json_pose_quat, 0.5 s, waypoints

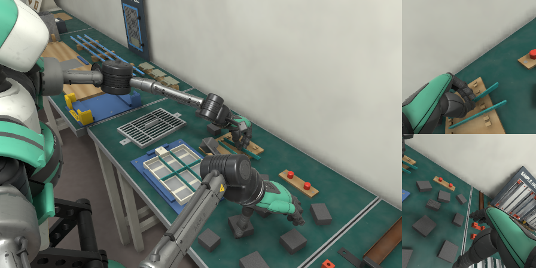R 497 -316 142, 0 0 -100, 100 1 0, 96, tips 15 -12 123, 21 106 124, 4 106 125, -13 107 122, -28 104 102. L 655 48 34, 7 2 -100, -95 -31 -7, 0, tips 15 -41 124, 24 -56 125, 6 -55 125, -10 -40 63, -21 -39 57. Base. Camera 215 -658 670, 32 75 -58, 92 -40 -2
{"right": {"position": [0.497, -0.316, 0.142], "rotation": [0.002, -0.704, -0.711, 0.001], "gripper": 0.096, "thumb": [0.015, -0.012, 0.123], "index": [0.021, 0.106, 0.124], "middle": [0.004, 0.106, 0.125], "ring": [-0.013, 0.107, 0.122], "little": [-0.028, 0.104, 0.102]}, "left": {"position": [0.655, 0.048, 0.034], "rotation": [0.028, -0.809, 0.586, -0.023], "gripper": 0.000, "thumb": [0.015, -0.041, 0.124], "index": [0.024, -0.056, 0.125], "middle": [0.006, -0.055, 0.125], "ring": [-0.010, -0.040, 0.063], "little": [-0.021, -0.039, 0.057]}, "base": [0.000, 0.000, 0.000]}

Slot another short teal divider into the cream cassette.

{"left": {"position": [0.594, 0.027, 0.076], "rotation": [0.023, -0.653, 0.757, -0.030], "gripper": 0.001, "thumb": [0.016, -0.049, 0.122], "index": [0.023, -0.052, 0.124], "middle": [0.006, -0.052, 0.124], "ring": [-0.010, -0.040, 0.058], "little": [-0.021, -0.039, 0.053]}}
